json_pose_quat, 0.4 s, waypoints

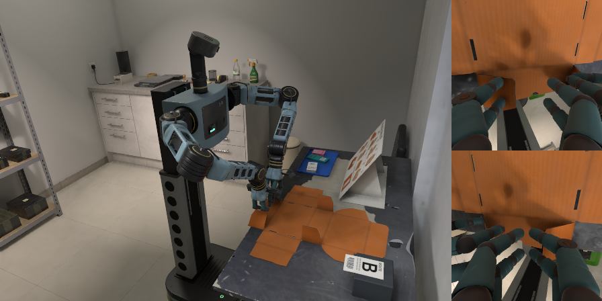R 364 -68 70, 0 36 -93, 1 -93 -36, 6, tips 19 -11 131, 19 11 131, -19 11 131, -19 -11 132. L 363 21 60, 0 -35 -94, 0 -94 35, 65, tips 19 38 132, 19 -43 131, -19 -43 131, -19 36 132. Base. Camera 829 -1134 856, -47 78 -41, 87 48 -7
{"right": {"position": [0.364, -0.068, 0.070], "rotation": [0.185, -0.983, -0.003, 0.000], "gripper": 0.006, "thumb": [0.019, -0.011, 0.131], "index": [0.019, 0.011, 0.131], "middle": [-0.019, 0.011, 0.131], "ring": [-0.019, -0.011, 0.132]}, "left": {"position": [0.363, 0.021, 0.060], "rotation": [0.179, 0.984, 0.003, 0.001], "gripper": 0.065, "thumb": [0.019, 0.038, 0.132], "index": [0.019, -0.043, 0.131], "middle": [-0.019, -0.043, 0.131], "ring": [-0.019, 0.036, 0.132]}, "base": [0.000, 0.000, 0.000]}

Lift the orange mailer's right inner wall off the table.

{"right": {"position": [0.410, -0.150, 0.124], "rotation": [0.177, -0.984, -0.003, 0.002], "middle": [-0.019, 0.012, 0.131]}, "left": {"position": [0.415, 0.024, 0.103], "rotation": [0.118, 0.993, 0.003, 0.000], "gripper": 0.079, "thumb": [0.019, 0.047, 0.131], "index": [0.019, -0.048, 0.131], "middle": [-0.019, -0.048, 0.131], "ring": [-0.019, 0.047, 0.132]}}
